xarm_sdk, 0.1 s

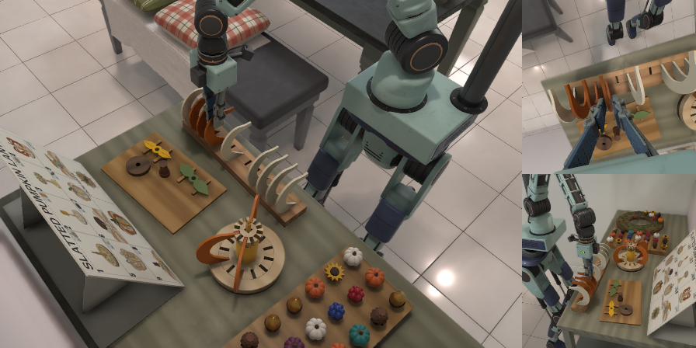R 389 -263 128, 0 0 -100, 4 100 0, 16. Base. Camera 888 368 939, -45 -42 -79, -73 68 6
arm.set_servo_cartesian([389.4, -263.4, 128.3, -179.9, -0.1, 178.0])
arm.set_gripper_position(98)
base.move(0.0, 0.0, 0.0)

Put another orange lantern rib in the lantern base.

arm.set_servo_cartesian([389.3, -263.5, 128.1, -180.0, -0.1, 178.0])
arm.set_gripper_position(0)
